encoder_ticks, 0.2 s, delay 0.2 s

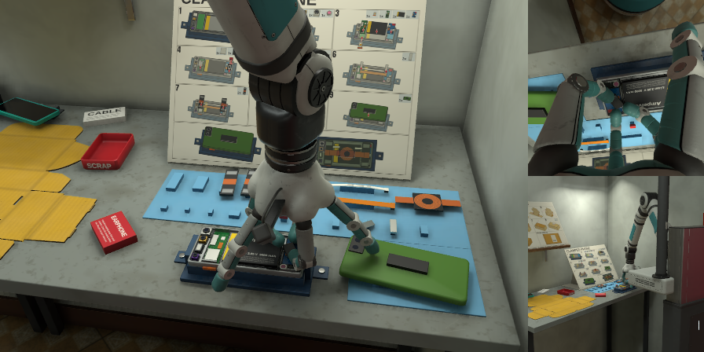R joints 13 33 116 3 30 -57, 525 -95 30, 3 2 -100, 75 66 4, 21, tips 0 -18 132, 104 -34 136, 11 15 133, -11 15 133, -103 -34 137. Torso joints 689. Base. Camera 81 -281 485, 74 37 -57, 42 -91 -4
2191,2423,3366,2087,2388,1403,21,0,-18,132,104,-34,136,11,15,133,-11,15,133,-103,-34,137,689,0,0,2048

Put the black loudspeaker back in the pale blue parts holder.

2192,2415,3367,2086,2395,1403,17,0,-17,131,102,-33,138,9,13,131,-9,14,132,-102,-34,138,689,0,0,2048
